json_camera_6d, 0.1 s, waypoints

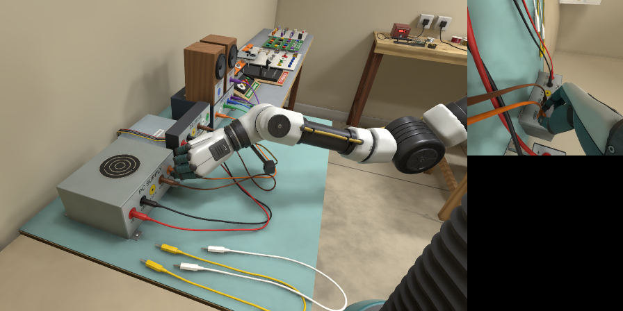R -127 34 636, -82 24 52, -37 47 -80, 0, tips 13 35 124, 17 55 125, 7 45 63, -10 43 56, -22 42 51. Base. Camera 464, 6 -81 -59
{"arm": {"position": [-0.127, 0.034, 0.636], "rotation": [0.432, 0.852, 0.295, -0.371, 0.466, -0.804], "gripper": 0.000, "thumb": [0.013, 0.035, 0.124], "index": [0.017, 0.055, 0.125], "middle": [0.007, 0.045, 0.063], "ring": [-0.010, 0.043, 0.056], "little": [-0.022, 0.042, 0.051]}, "base": [0.000, 0.000, 0.000]}

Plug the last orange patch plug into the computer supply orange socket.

{"arm": {"position": [-0.128, 0.034, 0.637], "rotation": [0.436, 0.848, 0.300, -0.360, 0.470, -0.806], "gripper": 0.000, "thumb": [0.013, 0.034, 0.124], "index": [0.017, 0.055, 0.125], "middle": [0.007, 0.045, 0.063], "ring": [-0.010, 0.043, 0.057], "little": [-0.021, 0.040, 0.052]}, "base": [0.001, 0.000, 0.000]}
